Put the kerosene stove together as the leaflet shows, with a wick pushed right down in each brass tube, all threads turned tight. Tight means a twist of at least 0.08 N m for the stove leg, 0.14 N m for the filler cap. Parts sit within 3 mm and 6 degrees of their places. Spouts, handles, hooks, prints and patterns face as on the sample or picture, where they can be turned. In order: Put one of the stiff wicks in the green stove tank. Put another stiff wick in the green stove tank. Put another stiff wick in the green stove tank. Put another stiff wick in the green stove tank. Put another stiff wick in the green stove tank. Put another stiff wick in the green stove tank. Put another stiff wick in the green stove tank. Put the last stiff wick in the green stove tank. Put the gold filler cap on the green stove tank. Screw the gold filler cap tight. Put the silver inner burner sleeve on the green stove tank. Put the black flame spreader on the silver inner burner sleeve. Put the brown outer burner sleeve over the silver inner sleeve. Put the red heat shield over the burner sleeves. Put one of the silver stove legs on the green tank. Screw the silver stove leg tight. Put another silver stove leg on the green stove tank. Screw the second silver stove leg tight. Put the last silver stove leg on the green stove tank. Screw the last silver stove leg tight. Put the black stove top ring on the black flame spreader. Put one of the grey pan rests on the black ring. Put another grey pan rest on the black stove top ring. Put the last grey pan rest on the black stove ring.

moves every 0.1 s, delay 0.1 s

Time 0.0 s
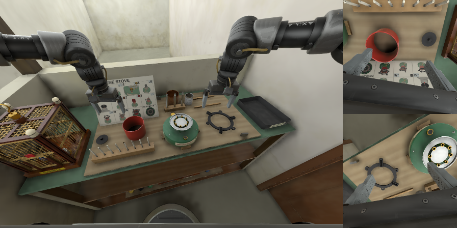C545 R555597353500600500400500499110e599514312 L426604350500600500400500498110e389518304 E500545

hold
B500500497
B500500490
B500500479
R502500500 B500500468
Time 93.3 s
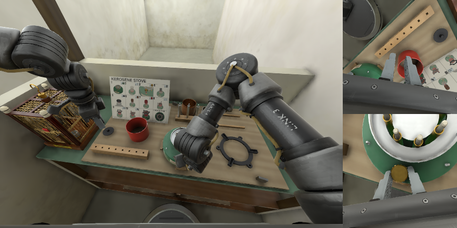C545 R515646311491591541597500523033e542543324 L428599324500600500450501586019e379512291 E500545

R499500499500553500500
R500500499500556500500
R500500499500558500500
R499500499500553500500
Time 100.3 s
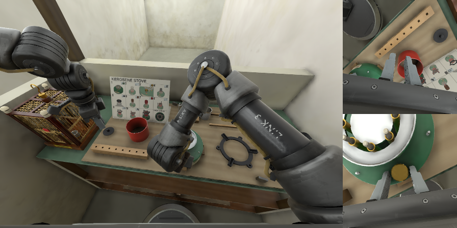C545 R515647311510591541598500478041e529541319 L428599324500600500450501586019e379512291 E500545

R500500500500446500500
R500500500500451500500e564512520
R501500500500458501500
R501500500501469501460
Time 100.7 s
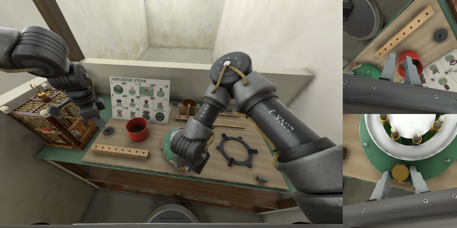C545 R515646311483591538591500542041e551545326 L428599324500600500450501587019e379512291 E500545

R500500500501481500500
R499500499500495500500
R499500499499511500500
R499500499499526500500
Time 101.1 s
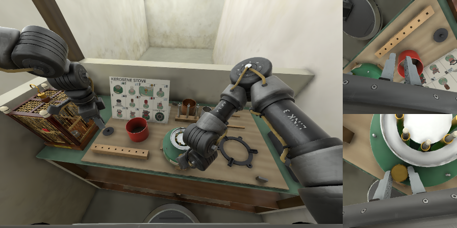C546 R515646311478590536586500552033e558547328 L428599324500600500450500586019e379512291 E500545

R499500499500539499500
R499500499500547499500
R499500500500552500500e442487479
R500500500500555500500
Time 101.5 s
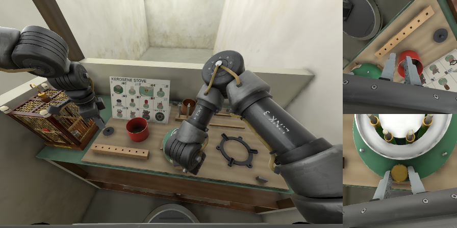C545 R515646311502591542600499498033e533541321 L428599324500600500450501586019e379512291 E500545

R500500500500557500500
R500500499501556500500
R500500499501548500500
R500500499501537500510
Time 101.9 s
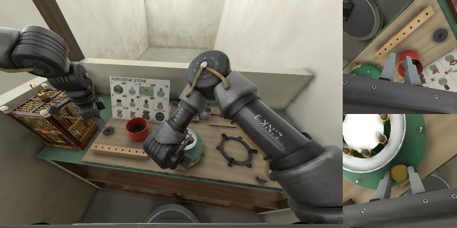C546 R515647311529590531575499433033e526541317 L428599324500600499450501586019e379512291 E500545

R500500499500523501508e502501501
R500500499500512501500
R500500500
hold
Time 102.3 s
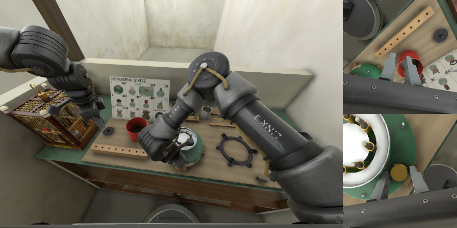C545 R515646311534591524558500419041e527541318 L428599324500600500450500587019e379512291 E500545

hold
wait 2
R500499500500489500500
R500499500500476500500
R500500500500460500500
